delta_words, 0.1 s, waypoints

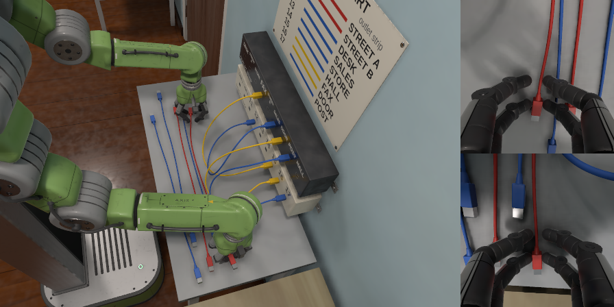R 85 910 275, 0 100 0, 92 0 38, 11, tips 19 -12 146, 18 14 146, -18 13 147, -18 -15 147. L -43 910 729, 0 100 0, -98 0 -19, 13, tips 18 14 147, 18 -15 147, -18 -15 146, -18 16 146. Base. Camera 925, 8 84 54, 100 -10 0

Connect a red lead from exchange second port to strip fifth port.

R near 1 tipaway 0 close 11t500506500i500495500r500499500 L down 2 ccw 1 close 12t500493500i500507500m500503500r500497500 B500500500
